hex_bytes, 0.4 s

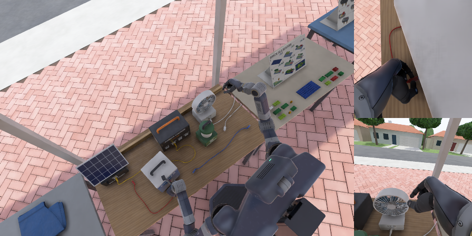R 182 1057 782, -59 80 5, -26 -25 93, 0, tips 15 35 125, 16 58 125, 6 43 74, -10 40 66, -22 39 60. L -203 1390 254, 6 81 58, 58 -50 65, 0, tips 17 -36 106, 18 -56 108, 7 -45 63, -10 -43 56, -22 -42 51. Base. Camera 1426, -11 87 49, 99 13 0

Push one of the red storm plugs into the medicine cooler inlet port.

800800800800800800FE480080080080080080080080080080080080080080080080B80880A6BA7F2769FFF800800800800800800800800800800800800800800800800800800
